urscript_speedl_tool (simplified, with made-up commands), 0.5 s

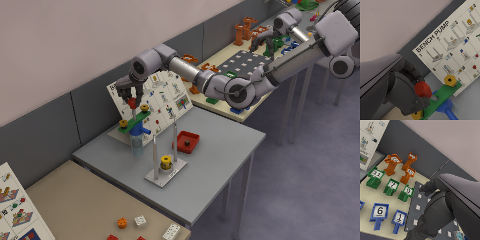R 396 694 1528, 0 100 0, -68 0 73, 96, tips 15 -12 123, 26 105 124, 5 106 125, -16 106 122, -40 102 103. L -168 682 1082, 0 100 0, 71 0 -70, 29, tips 15 -25 124, 22 -69 125, 5 -69 126, -12 -43 56, -28 -40 50. Base. Camera 966, 0 58 82, 100 -1 0

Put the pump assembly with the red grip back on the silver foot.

right: speedl(in_tool([0.000, 0.000, 0.000, 0.00, 0.00, 0.00]), a=5)
right: rq_move(0)
right: set_thumb([0.000, 0.000, 0.000])
right: set_index([0.000, 0.000, 0.000])
right: set_middle([0.000, 0.000, 0.000])
right: set_ring([0.000, 0.000, 0.000])
right: set_little([0.000, 0.000, 0.000])
left: speedl(in_tool([0.019, 0.076, -0.049, 0.00, 0.00, 0.01]), a=5)
left: rq_move(217)
left: set_thumb([0.000, 0.000, 0.000])
left: set_index([0.000, 0.000, 0.000])
left: set_middle([0.000, 0.000, 0.000])
left: set_ring([0.000, 0.000, 0.000])
left: set_little([0.000, 0.000, 0.000])
set_base([0.000, 0.000, 0.000])
